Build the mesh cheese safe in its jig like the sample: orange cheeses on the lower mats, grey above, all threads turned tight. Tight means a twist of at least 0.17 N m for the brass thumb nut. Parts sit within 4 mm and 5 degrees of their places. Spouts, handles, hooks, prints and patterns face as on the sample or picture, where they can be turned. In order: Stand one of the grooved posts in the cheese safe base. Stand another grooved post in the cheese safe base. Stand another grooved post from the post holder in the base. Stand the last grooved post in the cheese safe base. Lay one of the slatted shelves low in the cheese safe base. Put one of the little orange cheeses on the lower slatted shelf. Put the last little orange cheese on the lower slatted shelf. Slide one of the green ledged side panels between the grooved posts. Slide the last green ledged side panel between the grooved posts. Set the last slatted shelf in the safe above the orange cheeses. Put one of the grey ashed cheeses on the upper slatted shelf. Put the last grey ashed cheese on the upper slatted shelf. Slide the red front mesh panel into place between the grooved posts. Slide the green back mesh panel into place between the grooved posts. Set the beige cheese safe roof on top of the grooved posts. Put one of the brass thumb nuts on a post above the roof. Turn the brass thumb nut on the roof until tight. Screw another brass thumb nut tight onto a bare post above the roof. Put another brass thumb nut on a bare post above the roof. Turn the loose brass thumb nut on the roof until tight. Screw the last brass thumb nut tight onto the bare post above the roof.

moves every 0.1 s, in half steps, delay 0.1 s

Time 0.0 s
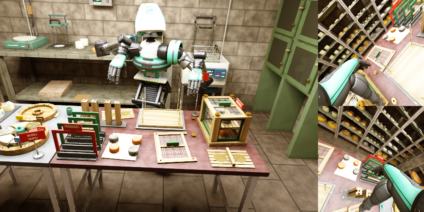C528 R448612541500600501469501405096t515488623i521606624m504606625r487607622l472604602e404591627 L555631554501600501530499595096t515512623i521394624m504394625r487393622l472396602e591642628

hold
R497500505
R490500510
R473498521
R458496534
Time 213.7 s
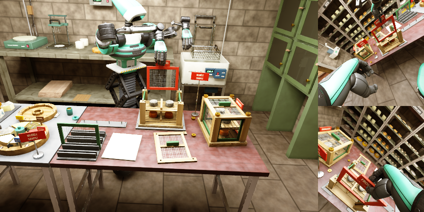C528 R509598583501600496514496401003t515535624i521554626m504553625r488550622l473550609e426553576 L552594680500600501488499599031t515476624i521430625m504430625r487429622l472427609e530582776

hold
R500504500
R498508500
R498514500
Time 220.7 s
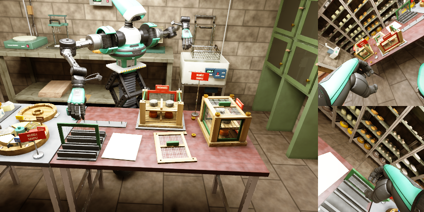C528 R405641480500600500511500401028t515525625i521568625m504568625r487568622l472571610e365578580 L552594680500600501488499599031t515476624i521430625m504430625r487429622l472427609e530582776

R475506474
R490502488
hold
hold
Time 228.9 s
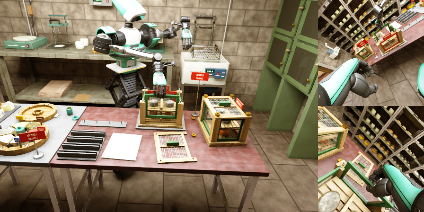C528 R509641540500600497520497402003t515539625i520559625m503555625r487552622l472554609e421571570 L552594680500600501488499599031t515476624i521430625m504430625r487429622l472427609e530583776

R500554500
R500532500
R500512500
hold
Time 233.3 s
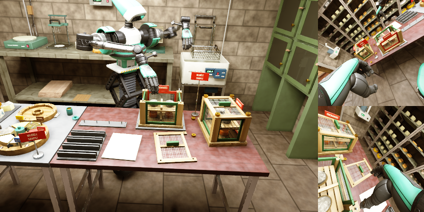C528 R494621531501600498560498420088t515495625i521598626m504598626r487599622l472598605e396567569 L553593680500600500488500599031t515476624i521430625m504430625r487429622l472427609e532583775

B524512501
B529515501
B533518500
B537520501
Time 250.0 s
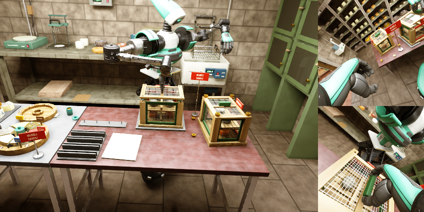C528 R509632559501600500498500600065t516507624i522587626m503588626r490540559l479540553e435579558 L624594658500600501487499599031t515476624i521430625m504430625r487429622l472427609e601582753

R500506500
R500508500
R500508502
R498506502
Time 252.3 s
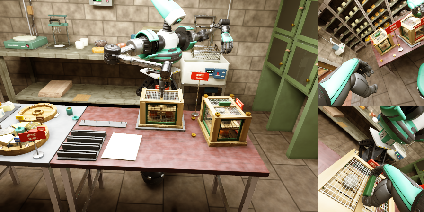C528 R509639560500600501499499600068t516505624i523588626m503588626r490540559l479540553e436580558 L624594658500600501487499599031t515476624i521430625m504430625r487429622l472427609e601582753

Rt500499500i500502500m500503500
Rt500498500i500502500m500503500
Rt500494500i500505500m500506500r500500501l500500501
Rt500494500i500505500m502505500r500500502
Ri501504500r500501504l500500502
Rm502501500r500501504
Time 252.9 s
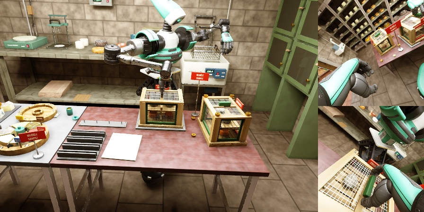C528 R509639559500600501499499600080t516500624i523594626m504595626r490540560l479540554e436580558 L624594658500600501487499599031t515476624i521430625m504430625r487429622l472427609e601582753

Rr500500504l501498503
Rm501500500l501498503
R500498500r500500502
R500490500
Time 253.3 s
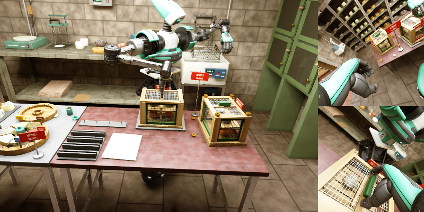C528 R509639559500600501499499600082t515498624i524595626m506595626r491540565l479538557e436580558 L624594658500600501487499599031t515476624i521430625m504430625r487429622l472427609e601582753

R500480500l500501501
R503460495502502500500
R509444492502504500500
R519434482500510498500l500500501
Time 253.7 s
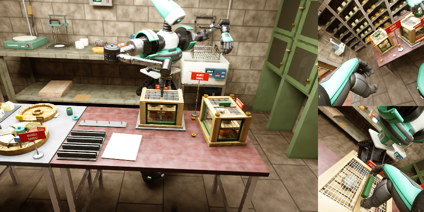C528 R510633559500600501500499600082t516498624i524595626m506595626r491540566l479539558e436580558 L624594658500600501487499599031t515476624i521430625m504430625r487429622l472427609e601582753

R529440472499516496500l500500501
R543458459499524494500
R556478451499530494500
R563502443499534492500
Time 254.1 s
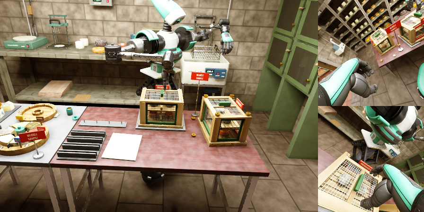C528 R517623553503600501513499599082t516498624i524595626m506595626r491540566l479539559e440579555 L624594658500600500487499599031t515476624i521430625m504430625r487429622l472427609e601582753

R566516439499536492500
R566526439496538491500
R566530439494538491500e532502484
R564538441494536491500e530504486
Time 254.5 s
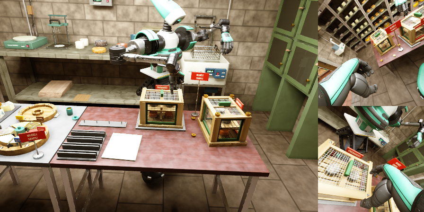C528 R532627539509600498540499592082t516498624i524595626m506595626r491540566l479539559e447580551 L624594658500600501487499599031t515476624i521430625m504430625r487429622l472427609e601582753

R563546443495534493500e534506485
R556562451495530493500
R549576456495526495500
R542588462495524495500
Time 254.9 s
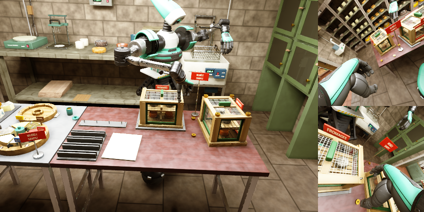C528 R544638529512599493559499581082t516498624i524595626m506595626r491540566l479539559e454582548 L624594658500600501487499599031t515476624i521430625m504430625r487429622l472427609e601582754

R536596467495522495500
R533602469495520495500
R531604472495518497500e537530493
R532604474495516497500e542532494
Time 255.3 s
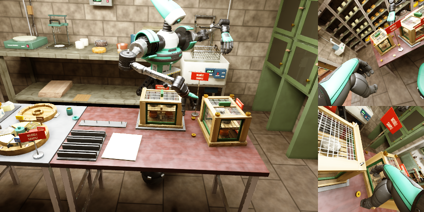C528 R550655523513599489569499573082t516498624i524595626m506595626r491540566l479539559e461588547 L624594658500600501487499599031t515476624i521430625m504430625r487429622l472427609e601582754

R532598474495516497500e542536498
R526588477495514497500e539538501
R521574480495512497500e535532502
R514554487496508499500e523524504
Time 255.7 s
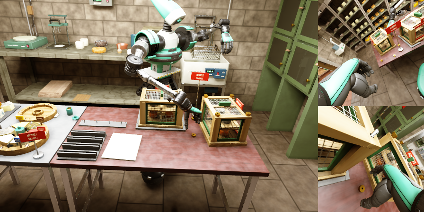C528 R557675517513598486576499564082t516498624i524595626m506595626r491540566l479539559e470595547 L624594658500600501487499599031t515476624i521430625m504430625r487429622l472427609e601582753

R509532492498506498500
R506514497
hold
R500498500498500500500
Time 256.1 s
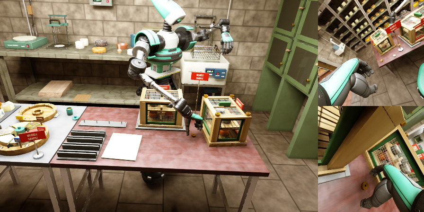C528 R558680516513598485578499562082t516498624i524595626m506595626r491540566l479539559e472598547 L624594658500600501487499599031t515476624i521430625m504430625r487429622l472427609e601582753

hold
hold
R500512500t499506500i500496500m500495500
R502524500t499512500i500490500m500489500
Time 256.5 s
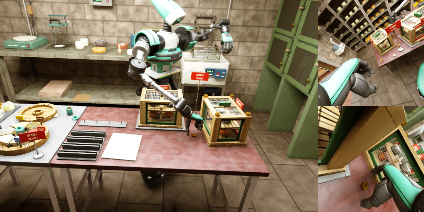C528 R558680516513598484578500562081t516499624i524595626m506595626r491540566l479539559e472598547 L624594658500600501487499599031t515476624i521430625m504430625r487429622l472427609e601582753

R502532500t500512500i500490500m500488500
R502530502t500511500i500490500m500488500
R500520500t500509500i500490500m500495500
Rt500503500i500496500m500495500
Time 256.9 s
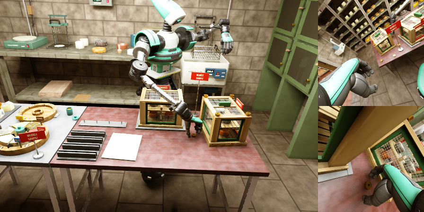C528 R558686516513598484578500562054t515513624i524582626m506581626r491540566l479539559e474601548 L624594658500600501487499599031t515476624i521430625m504430625r487429622l472427609e601582753

Rt500502500i500496500m500496500
Rt500501500m500497500
Rt500507499i500495499m500496499r500500499l500501499
Rt501511499i500493499m500494499r500500497l501500497
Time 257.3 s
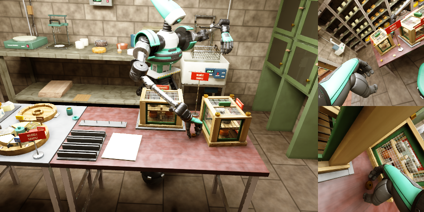C528 R558686516513598484578500562046t515516624i524577626m506576626r491540566l479539559e474601548 L624594658500600501487499599031t515476624i521430625m504430625r487429622l472427609e601582753

Rt501514498i499492499m500493498l501500497
Rt501512498i499493499m500493498r500500497l501500497
Rt499497501i500500501m500500501r499500503l500500503
Rt499493502i501498501m500496502
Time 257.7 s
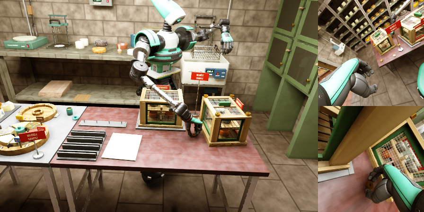C528 R558686516513598484578500562024t516530623i523568625m506568623r491540562l480539556e474601548 L624594658500600501487499599031t515476624i521430625m504430625r487429622l472427609e601582753

Rt499496501i501502500m500502501
Rt500507499i500497499m500498499r500501500l500501500
Rt501514497i499494499m500496498r500500497l500500497
Rt501515497i499493499m500494499
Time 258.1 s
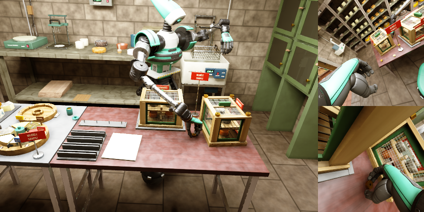C528 R558686516513598484578500562025t515528624i524568625m506568624r490541565l479539559e474601548 L624594658500600501487499599031t515476624i521430625m504430625r487429622l472427609e601582753

Rt500497501i500502501m500502501r500500501l500500501
Rt500501500i500499500m501500500r500500502l500500502
Rt500507498i500496499m500497499r500501499l500501499
Rt501512496i499494498m500495498r500500497
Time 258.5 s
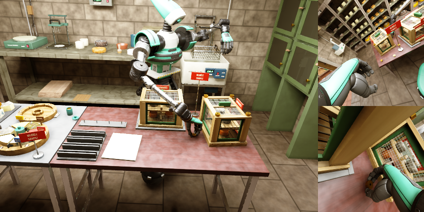C528 R558686516513598484578500562023t515530624i523567625m507567625r490540565l479539559e474601548 L624594658500600501487499599031t515476624i521430625m504430625r487429622l472427609e601582753

Rt501511497l501501497
R498496502t501511497i499494498m500494498r500500497l501501498
R498490502l501501498
R494476503500498500500r500500497l500500498
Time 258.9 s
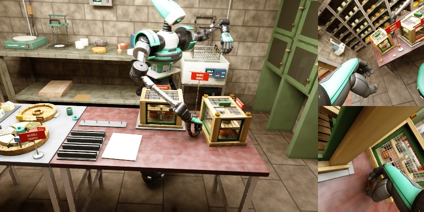C528 R558686516513598484578500562020t515531623i523566625m506566624r490541561l479541555e474601548 L624594658500600501487499599031t515476624i521430625m504430625r487429622l472427609e601582753

R493458507r500501497l500500498
R488436512500494500500
R485418519500492500500r500501497l500501498e457456496
R480406522500490500500e455450496
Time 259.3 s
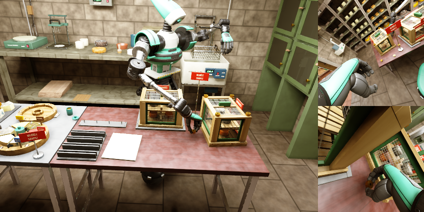C528 R557676518513598484576500565020t515531623i523566625m506566624r490541558l479541553e467595547 L624594658500600501487499599031t515476624i521430625m504430625r487429622l472427609e601582753

R476398525502490500500
R474396525502488500500r500501499l500500499
R475396527500488500500
R475396529500488502500
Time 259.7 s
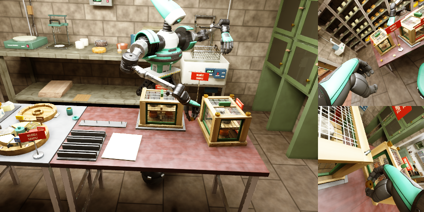C528 R552656523515598485571500570020t515531623i523566625m506566624r490542556l478542551e457586548 L624594658500600501487499599031t515476624i521430625m504430625r487429622l472427609e601582753

R473398531502486502500
R468410535502484500500
R461426542502482500500
R458446545500480502500
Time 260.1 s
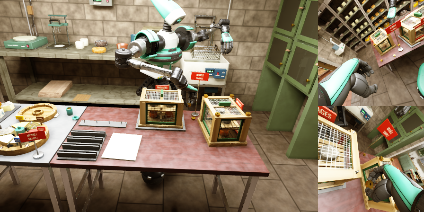C528 R545636531517598487563500578020t515531623i523566625m506566624r490543556l478542551e449582550 L624594658500600501487499599031t515476624i521430625m504430625r487429622l472427609e601582753

R460466544500480502500
R466484537502482500500
R479496526502488500500
R488500514
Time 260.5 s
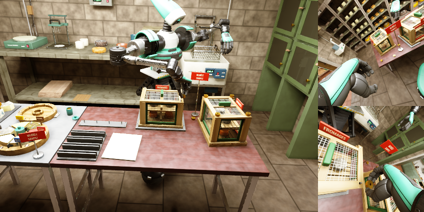C528 R538631538518598489554500584020t515531623i523566625m506566624r490543556l478542551e443581553 L624594658500600501487499599031t515476624i521430625m504430625r487429622l472427609e601582753

hold
R498500500
hold
R500500500500498500500
hold
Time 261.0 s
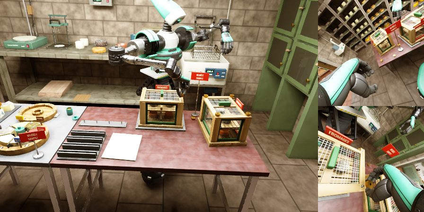C528 R537631539518598489553500585020t515531623i523566625m506566624r490543556l478542551e443581553 L624594658500600501487499599031t515476624i521430625m504430625r487429622l472427609e601582753

hold
R500508498
R497518494
R497522496e504496497
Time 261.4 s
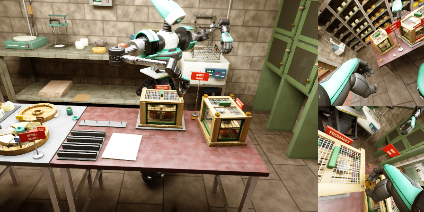C528 R537632539518598490552500585020t515531623i523566625m506566624r490543556l478542551e443581553 L624594658500600501487499599031t515476624i521430625m504430625r487429622l472427609e601582753

R500518498
R502512500
R500510500t500511497m500496499
R500510500
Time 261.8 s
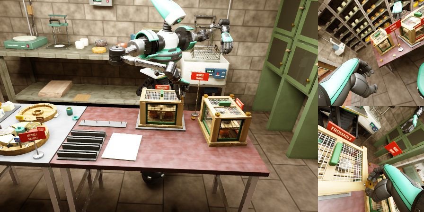C528 R537636538518598490552500585020t515531623i523566625m506566624r490543556l478542551e443581553 L624594658500600501487499599031t515476624i521430625m504430625r487429622l472427609e601583753

R500512500
R500508500
hold
hold
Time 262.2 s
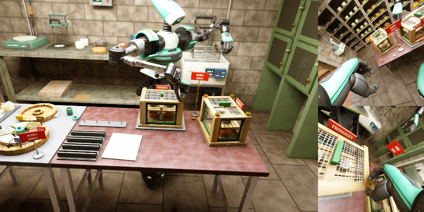C528 R537638538518598489552500585022t515531624i524567625m507567625r490543556l478542551e444581553 L624594658500600501487499599031t515476624i521430625m504430625r487429622l472427609e601583753

Rt500508498i500495499
Rt500503500i500498500m500499500
Rt500499500i500501500m500501500
Rt500499500i499501500m500502500
Rt500498500i500502500m500502500
Rt500498500i500502500m500502500
Rt500497500i500504500m500503500
Rm500502500
Rt500495500i500502500r500498502l500499501
